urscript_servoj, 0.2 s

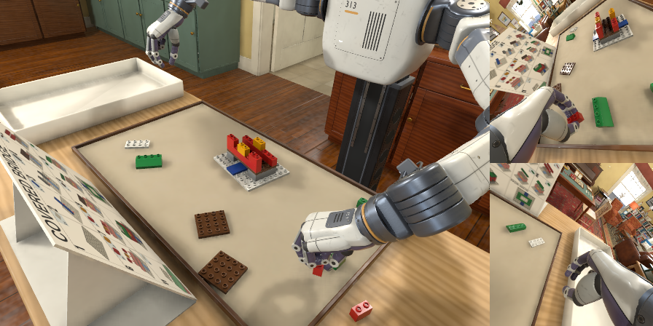R joints 92 80 -85 116 65 -73 52, 520 -393 181, -1 -1 -100, 98 -22 0, 17, tips 15 30 124, 24 63 125, 7 63 125, -10 40 66, -21 39 60. L joints 73 39 -69 49 107 -73 -66, 679 299 56, 0 0 -100, -36 93 0, 11, tips 15 -34 124, 23 -60 125, 6 -60 125, -10 -41 57, -21 -40 52. Torso joints 653. Base. Camera 1029 460 519, -57 -57 -59, -72 69 3
servoj([1.6109, 1.3958, -1.4792, 2.0295, 1.1369, -1.2736, 0.9054]) # right
rq_move(209) # right
set_thumb([0.015, 0.030, 0.124]) # right
set_index([0.024, 0.063, 0.125]) # right
set_middle([0.007, 0.063, 0.125]) # right
set_ring([-0.010, 0.040, 0.066]) # right
set_little([-0.021, 0.039, 0.060]) # right
servoj([1.2775, 0.6854, -1.1991, 0.8603, 1.8648, -1.2669, -1.1600]) # left
rq_move(226) # left
set_thumb([0.015, -0.034, 0.124]) # left
set_index([0.023, -0.060, 0.125]) # left
set_middle([0.006, -0.060, 0.125]) # left
set_ring([-0.010, -0.041, 0.057]) # left
set_little([-0.021, -0.040, 0.052]) # left
set_torso([0.653])
set_base([0.000, 0.000, 0.0000])

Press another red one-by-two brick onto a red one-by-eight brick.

servoj([1.6119, 1.3961, -1.4784, 2.0293, 1.1380, -1.2750, 0.9044]) # right
set_middle([0.007, 0.063, 0.126]) # right
set_ring([-0.010, 0.041, 0.065]) # right
servoj([1.3061, 0.7979, -1.2737, 1.1712, 1.8132, -1.1244, -0.8144]) # left
rq_move(255) # left
set_thumb([0.017, -0.049, 0.118]) # left
set_index([0.022, -0.053, 0.122]) # left
set_middle([0.006, -0.054, 0.122]) # left
set_ring([-0.010, -0.042, 0.056]) # left
set_little([-0.021, -0.041, 0.051]) # left
set_base([0.000, 0.000, -0.0001])
